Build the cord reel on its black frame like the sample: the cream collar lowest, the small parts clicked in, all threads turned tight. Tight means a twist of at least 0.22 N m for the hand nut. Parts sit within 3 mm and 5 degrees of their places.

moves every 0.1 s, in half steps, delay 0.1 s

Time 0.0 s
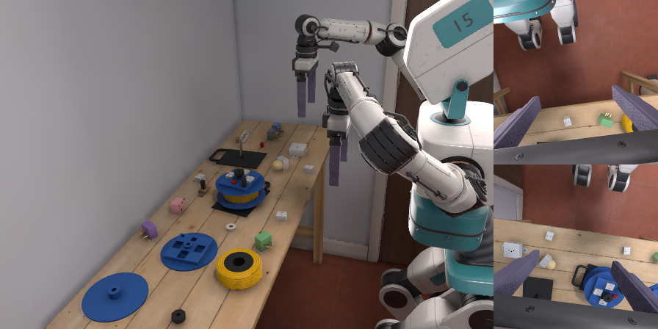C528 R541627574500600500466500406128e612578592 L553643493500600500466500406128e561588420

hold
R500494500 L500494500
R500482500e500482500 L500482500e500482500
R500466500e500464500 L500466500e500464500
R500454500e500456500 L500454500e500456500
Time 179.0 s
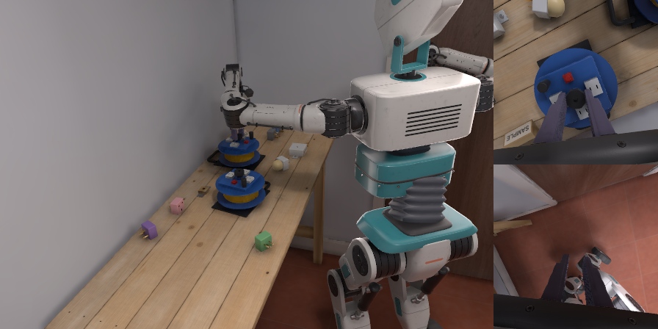C528 R657665625500600500571500430025e726621611 L478674630500600500432500427032e484620556

L500500502500604500500
L500498502500604500500
L500498502500602500500e500494502
L500498502500602500500
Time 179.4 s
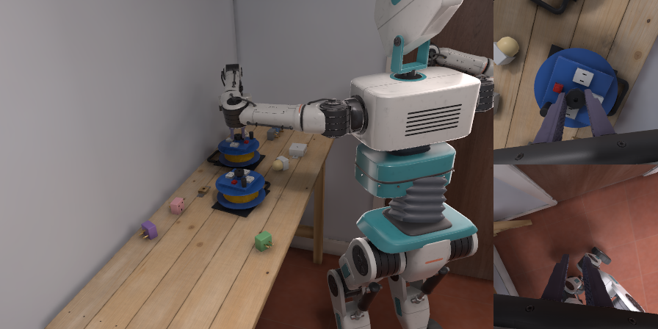C528 R657665625500600500571500430025e726621611 L478674630500600500400500497032e484619556

L502498502500602500500
L502498502500602500500
L502498502500602500500
L502498502500602500500e500492504
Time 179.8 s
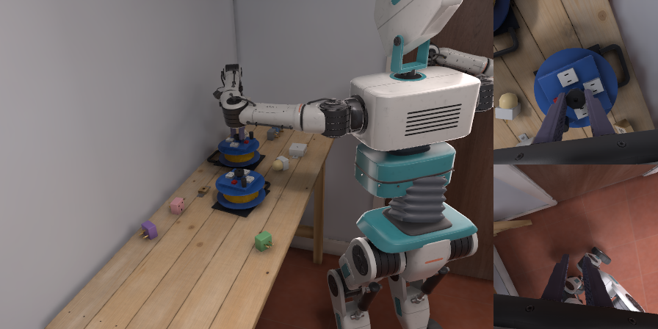C528 R657665625500600500571500430025e727621611 L478674630500600500427499568032e483619555

L502498502500604500500
L502498502500604500500
L502498500500602500500
L502498500500602500500
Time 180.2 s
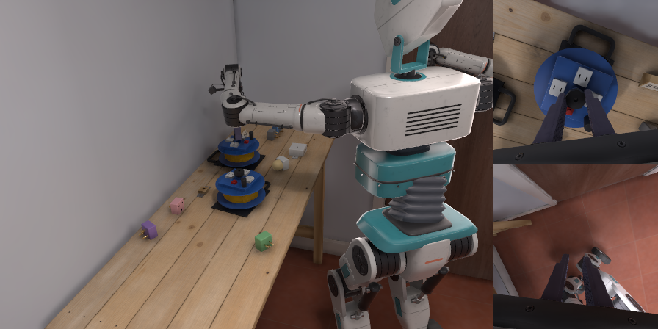C528 R657665625500600500571499429025e727621611 L478674630500600500497500600032e483618555

L502498500500602500500e500494504
L502498500500602500500
L502498500500602500500
L502498500500602500500
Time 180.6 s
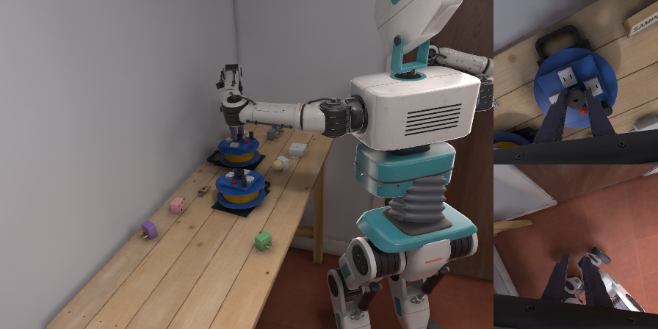C528 R657665625500600500571500430025e727620611 L478674630500600500560500580032e483618555

L502498500500596500500
L502498500500560500500e498492498
hold
hold
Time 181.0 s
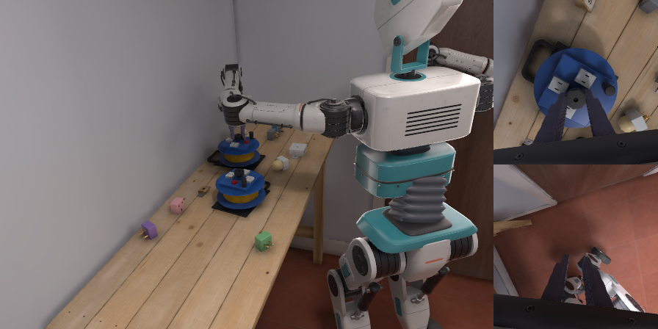C528 R657665625500600500571499430025e727621611 L478674630500600500597500526032e483617556

hold
L502498500500500500513
hold
hold
hold
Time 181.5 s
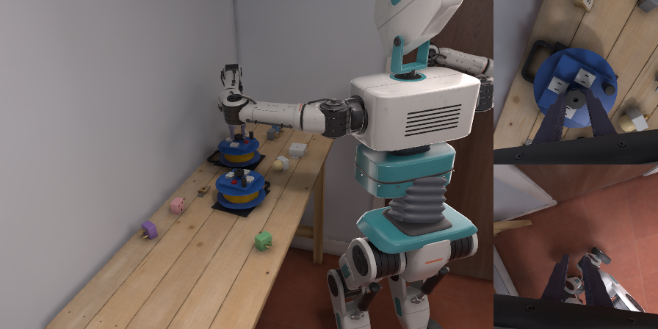C528 R657665625500600500571500430025e726621611 L478674630500600500597500526044e483617556

L498500498500476500500
L498500498500434500500
L498500500500406500500
L500502500500398500500
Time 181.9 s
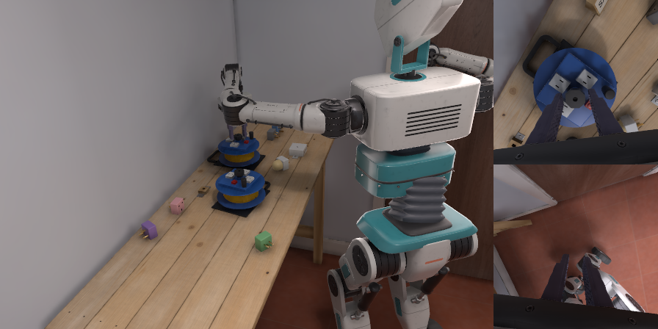C528 R657665625500600500571500430025e726621611 L478674630500600501588500548045e483617555

L500500500500398500500
L500500500498398500500e500494500
L500500500498398500500
L500500500500398500500
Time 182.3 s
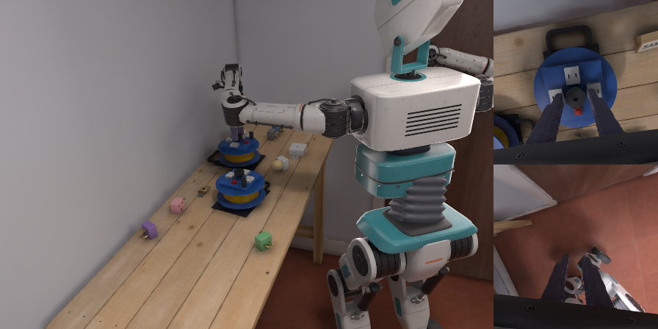C528 R657665625500600500571500430025e726621611 L478674630500600500529500596045e483617555

L500502500500398500500
L498500500500398500500
L500500500500398500500
L500500500500398500500
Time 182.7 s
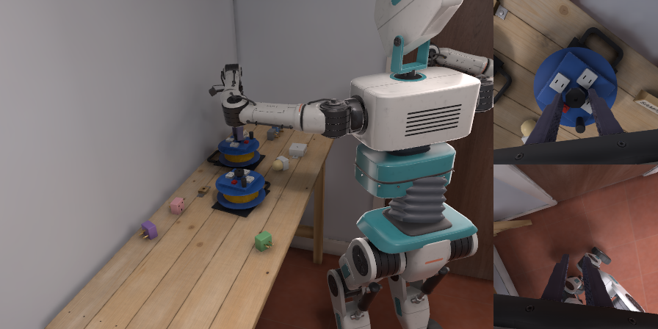C528 R657665625500600500571500430025e726621611 L478674630500600500461500592045e483618556

L500500500500398500500e500498502
L500500500498398500500
L500500500500398500500
L500500500500398500500
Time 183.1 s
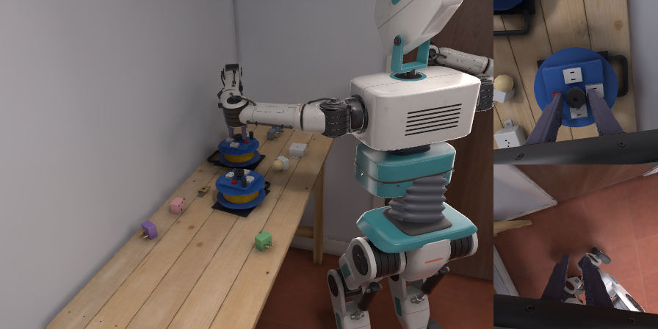C528 R657665625500600500571500429025e727620611 L478674630500600500407500538045e484618556

L500500500500398500500e500498502
L502500500500398500500
L500500500500398500500
L500500500500398500500
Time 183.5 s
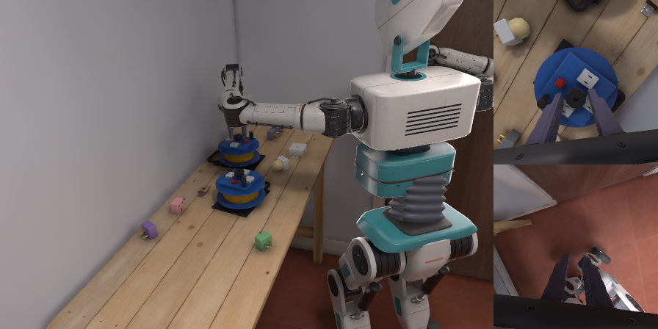C528 R657665625500600500571500430025e727620611 L478674630500600500408500461045e484619556

L500500500500398500500e500500500
L500500500500398500500
L500500500500398498500
L502502500500398498500e500502498
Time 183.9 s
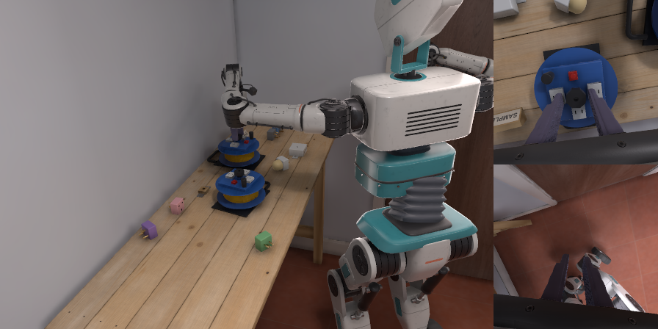C528 R657665625500600500571499430025e727621611 L478674630499600500462500407045e484619556

L500502500500422500500
L500500500500464500500
hold
hold
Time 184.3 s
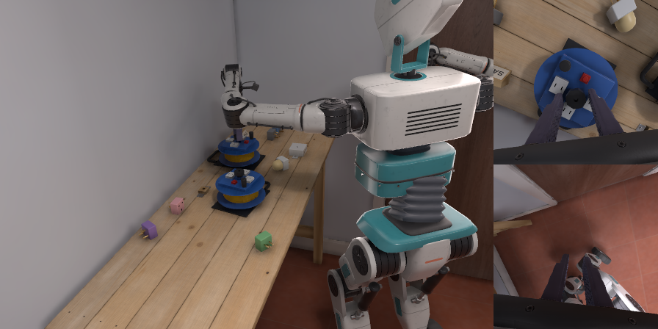C528 R657665625500600500571500430025e727620611 L478674630500600500526500403045e484620556

L500498500500500500460
L500498500500500500460
L500500500500500500460
hold
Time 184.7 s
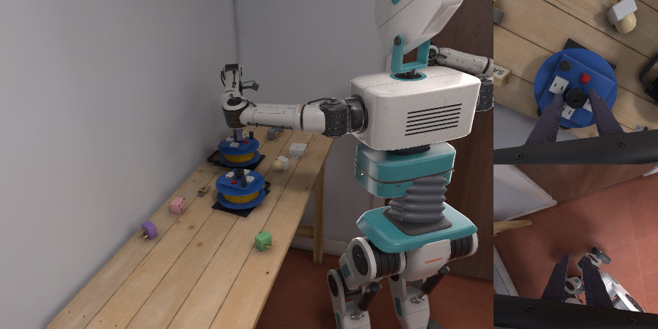C528 R657665625500600500571500430025e727620611 L478674630500600500526500404045e484620556

hold
L500500500500500500490
L500500500500524500490
L500500500500568500490
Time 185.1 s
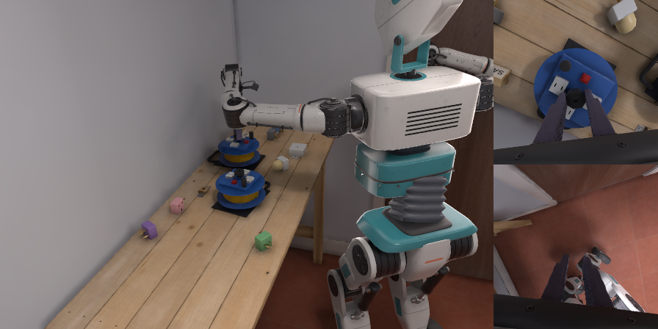C528 R657665625500600500571500430025e727620611 L478674630500600500524500403032e484620556

L500500500500598500500
L500500500502606500500e498494500
L500500500502608500500
L500500502502608500500
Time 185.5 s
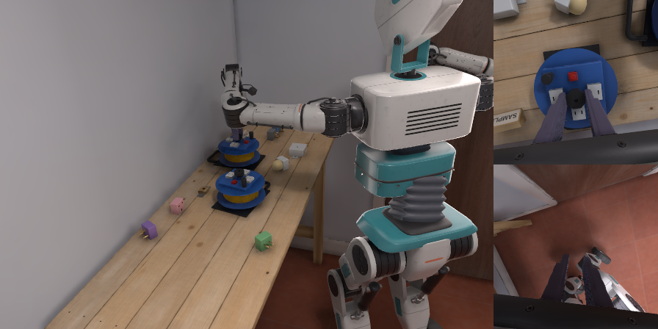C528 R657665625500600500571500429025e727620611 L478674630500600500463500407032e484619556

L500500502502606500500
L500500502502606500500e498496500
L500500502500608500500
L500500502500608498500
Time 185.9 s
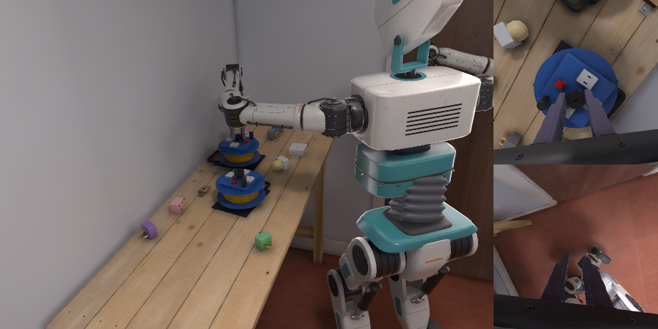C528 R657665625500600500571500430025e727620611 L478674630499600500403499474032e484619556

L500500502500608498500
L502498502500606498500e498490496
L502498502500606498500
L502498502500608498500
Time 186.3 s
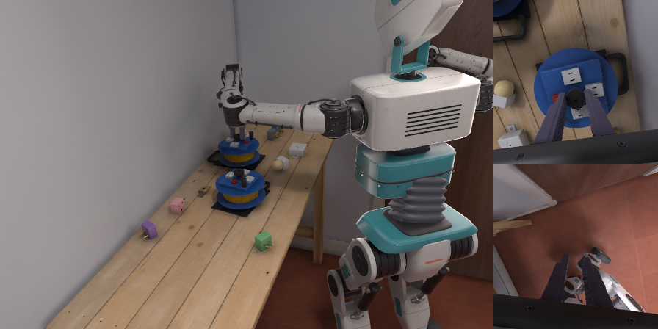C528 R657665625500600500571499430025e726621611 L478674630499600500415499553032e484618556

L502498502500608498500
L502498502500606498500
L502498500500606498500
L502498500500608500500e500496504
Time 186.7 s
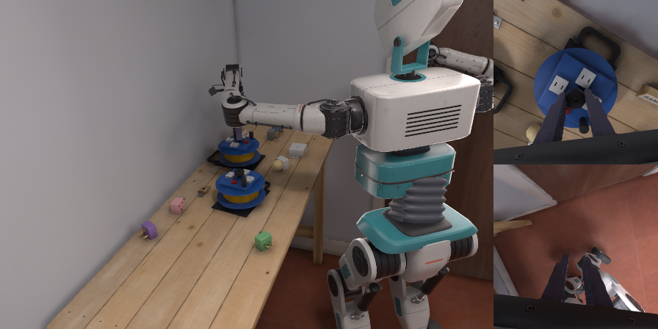C528 R657665625500600500571500430025e726621611 L478674630499600500481499598032e483618555

L502498500500584500500
L502498500498540500500
hold
hold
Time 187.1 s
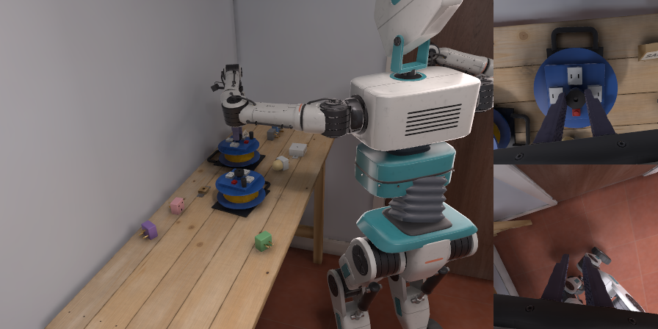C528 R657665625500600500571500430025e727621611 L478674630499600501527500596032e483618555

hold
hold
hold
L502498500500500500514
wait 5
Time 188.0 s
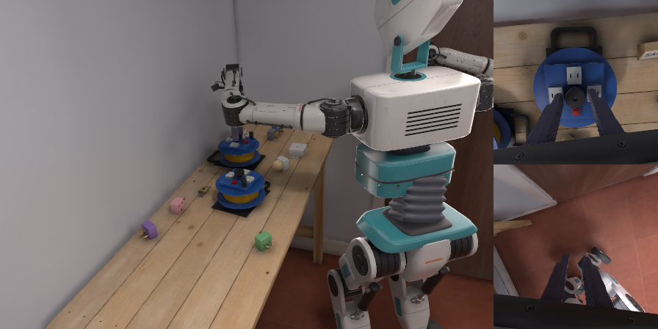C528 R657665625500600500571500429025e727621611 L478674630500600501528500596046e483618555

L498498500500500500508
L500476500
L502454498500500500512
L512450495
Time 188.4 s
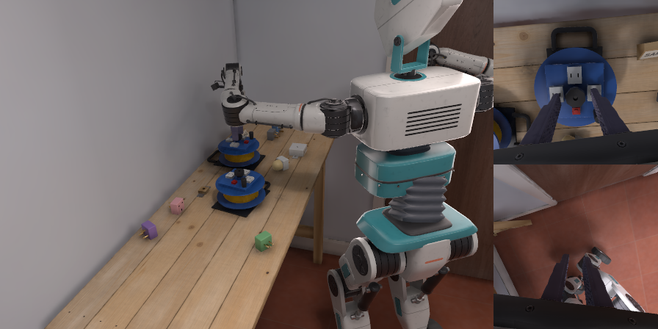C528 R657665625500600500571500430025e727621611 L478672630500600501528500596054e484617556

L526456491500500500525
L553468483e495486486
L578478472498500500528
L590484467
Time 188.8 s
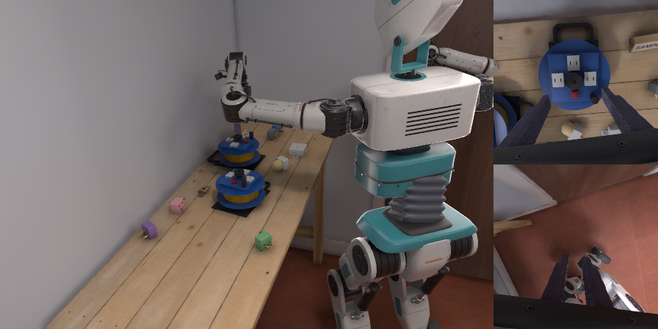C528 R657665625500600500571500430025e727620611 L484662628499600501528499596091e483614554

L588486468500500498516
L571490474
L551494481
L526498491
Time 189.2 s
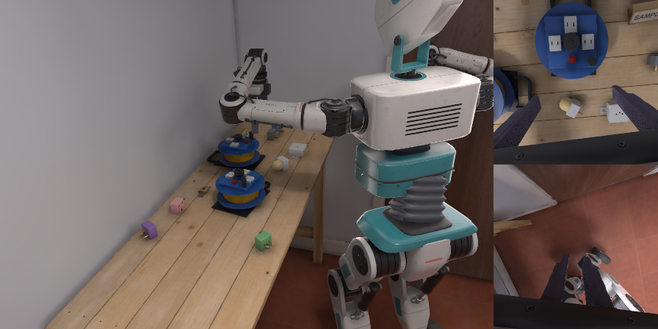C528 R657665625500600500571500430025e727620611 L501659621499600501528499596128e482614552

L510500499
L502500500
hold
hold
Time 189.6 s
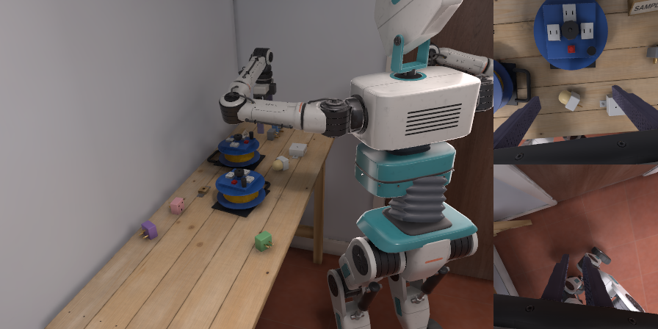C528 R657665625500600500571500430025e727620611 L506659620500600501528499596128e482614552

hold
hold
hold
hold
